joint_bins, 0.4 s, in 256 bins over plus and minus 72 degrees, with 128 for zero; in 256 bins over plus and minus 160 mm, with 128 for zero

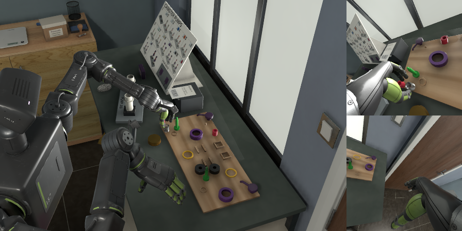R joints 106 19 -76 111 -106 103 -92, 427 -2 281, 0 0 -100, 100 0 0, 96, tips 15 -12 123, 21 106 124, 4 106 125, -13 107 122, -28 104 102. L joints 80 95 -94 118 46 -82 100, 352 540 58, 0 1 -100, -35 -94 -1, 31, tips 14 -24 125, 24 -70 126, 7 -70 125, -10 -40 66, -21 -39 59. Torso joints 421. Base. Camera 565 -705 1183, -11 75 -65, 99 15 0

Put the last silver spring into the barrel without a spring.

128 128 128 128 128 128 128 255 128 128 128 128 128 128 128 128 128 128 128 128 128 128 128 125 127 126 127 125 132 131 51 129 124 128 128 133 128 128 133 128 128 128 128 128 128 128 128 128 128 128
